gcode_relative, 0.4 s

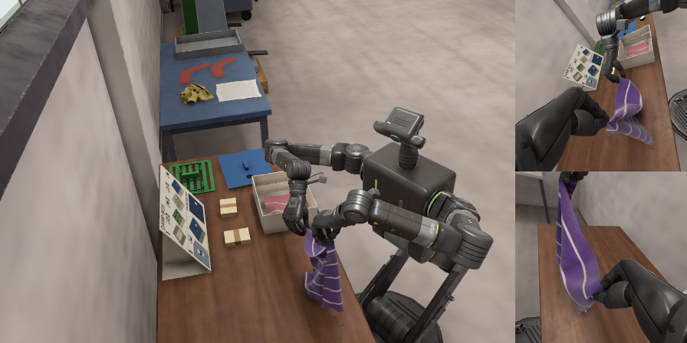R 394 -111 231, -14 29 -95, 93 36 -2, 0, tips 15 38 126, 20 49 125, 3 47 126, -13 47 122, -27 49 109. L 455 70 372, 0 0 -100, -12 99 0, 0, tips 12 -44 124, 22 -48 125, 4 -49 127, -13 -47 122, -28 -49 109. Base. Camera 1168 802 1356, -45 -68 -58, -80 59 -7

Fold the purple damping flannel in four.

T1 G91 G1 X1.3 Y6.5 Z42.5 A-5.2 B-2.6 C-13.2 S0.0
T2 G91 G1 X24.2 Y38.3 Z-2.1 A-0.1 B0.4 C16.3 S0.0
